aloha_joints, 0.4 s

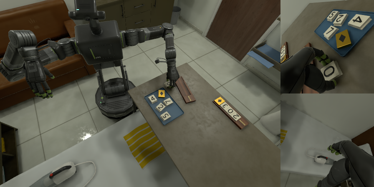R joints 111 54 -46 115 -96 115 -126, 436 -253 309, 0 0 -100, 100 0 0, 96, tips 15 -12 123, 21 106 124, 4 106 125, -13 107 122, -28 104 102. L joints 126 114 -115 130 68 -60 23, 365 445 19, 0 0 -100, -100 -3 0, 49, tips 15 -15 125, 24 -79 126, 6 -79 126, -10 -41 58, -22 -41 52. Torso joints 160. Base. Camera 918 94 849, -52 12 -84, 23 97 -1
[2.203, 1.983, -2.003, 2.265, 1.186, -1.048, 0.396, 0.51, 0.015, -0.015, 0.125, 0.024, -0.079, 0.126, 0.006, -0.079, 0.126, -0.010, -0.041, 0.058, -0.022, -0.041, 0.052, 1.940, 0.939, -0.808, 2.013, -1.676, 2.014, -2.197, 1.00, 0.015, -0.012, 0.123, 0.021, 0.106, 0.124, 0.004, 0.106, 0.125, -0.013, 0.107, 0.122, -0.028, 0.104, 0.102, 0.160, 0.000, 0.000, 0.000]

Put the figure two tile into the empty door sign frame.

[2.207, 1.977, -1.946, 2.264, 1.243, -1.090, 0.364, 0.51, 0.015, -0.015, 0.125, 0.024, -0.078, 0.126, 0.006, -0.079, 0.126, -0.010, -0.040, 0.066, -0.022, -0.039, 0.057, 1.940, 0.939, -0.808, 2.013, -1.676, 2.014, -2.197, 1.00, 0.015, -0.012, 0.123, 0.021, 0.106, 0.124, 0.004, 0.106, 0.125, -0.013, 0.107, 0.122, -0.028, 0.104, 0.102, 0.160, 0.000, 0.000, 0.000]
